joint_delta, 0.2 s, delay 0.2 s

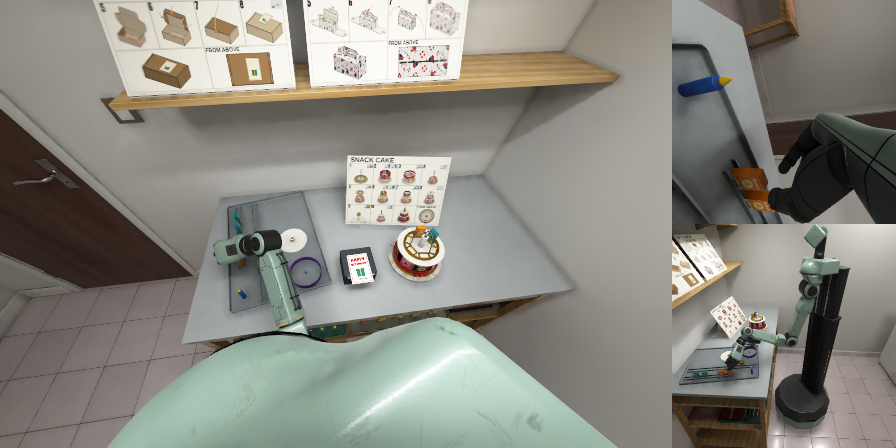R joints 20 10 105 41 -75 -96, 660 -70 891, 62 -19 -76, 37 92 8, 12, tips 19 34 148, 21 78 150, 8 53 90, -13 49 79. Torso joints 638. Base. Head -43 52. Camera 85 -51 1611, 45 -42 -79, -68 -73 0

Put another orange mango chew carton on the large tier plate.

R501501496502502497499t500501500i500500499m500500500r500500500 B500500500
